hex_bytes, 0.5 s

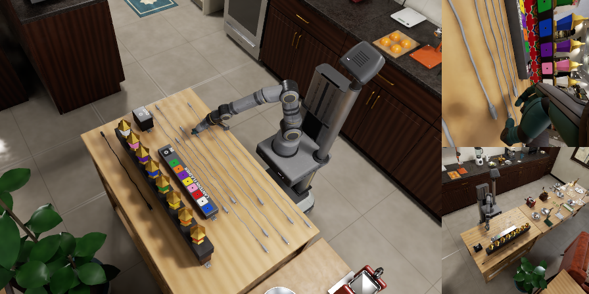R -45 1389 1149, -29 83 49, -81 6 -58, 17, tips 14 18 91, 14 58 92, 5 37 63. Base. Camera 1444, 4 80 60, 100 -5 0

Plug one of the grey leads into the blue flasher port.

817800831800800800D3D7FF8198008088037FE800800800800800800
